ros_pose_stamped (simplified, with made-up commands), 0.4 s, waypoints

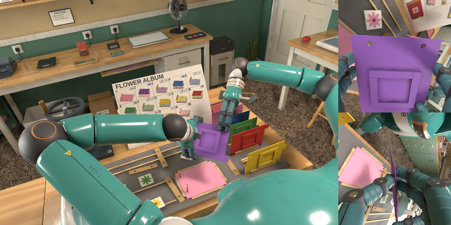R 386 -89 1096, -57 59 -58, -41 41 82, 0, tips 0 -6 144, 12 7 146, -12 7 146. L 417 4 1062, 47 -48 -74, 52 -53 67, 111, tips 0 66 146, 12 -62 147, -12 -62 147. Base. Camera -157 262 1638, 78 -23 -59, -35 -93 -10
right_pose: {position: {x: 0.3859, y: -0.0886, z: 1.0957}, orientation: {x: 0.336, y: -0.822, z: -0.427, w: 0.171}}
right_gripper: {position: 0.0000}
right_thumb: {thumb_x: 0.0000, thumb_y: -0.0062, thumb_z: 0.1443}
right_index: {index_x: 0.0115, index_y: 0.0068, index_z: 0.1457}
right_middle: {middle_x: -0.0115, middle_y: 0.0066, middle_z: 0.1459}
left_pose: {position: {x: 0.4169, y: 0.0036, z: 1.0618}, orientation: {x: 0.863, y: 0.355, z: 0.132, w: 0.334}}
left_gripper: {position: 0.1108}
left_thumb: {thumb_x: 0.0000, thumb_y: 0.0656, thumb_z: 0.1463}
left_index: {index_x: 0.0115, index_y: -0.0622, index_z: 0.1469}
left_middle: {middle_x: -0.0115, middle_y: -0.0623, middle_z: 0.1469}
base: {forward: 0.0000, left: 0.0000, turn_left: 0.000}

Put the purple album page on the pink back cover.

right_pose: {position: {x: 0.3859, y: -0.0884, z: 1.0956}, orientation: {x: 0.336, y: -0.822, z: -0.427, w: 0.171}}
right_gripper: {position: 0.0048}
right_thumb: {thumb_x: 0.0000, thumb_y: -0.0116, thumb_z: 0.1449}
right_index: {index_x: 0.0115, index_y: 0.0118, index_z: 0.1462}
right_middle: {middle_x: -0.0115, middle_y: 0.0116, middle_z: 0.1464}
left_pose: {position: {x: 0.4169, y: 0.0035, z: 1.0618}, orientation: {x: 0.863, y: 0.356, z: 0.132, w: 0.333}}
left_gripper: {position: 0.0963}
left_thumb: {thumb_x: 0.0000, thumb_y: 0.0572, thumb_z: 0.1482}
left_index: {index_x: 0.0115, index_y: -0.0553, index_z: 0.1479}
left_middle: {middle_x: -0.0115, middle_y: -0.0553, middle_z: 0.1479}
base: {forward: -0.0001, left: 0.0002, turn_left: 0.000}
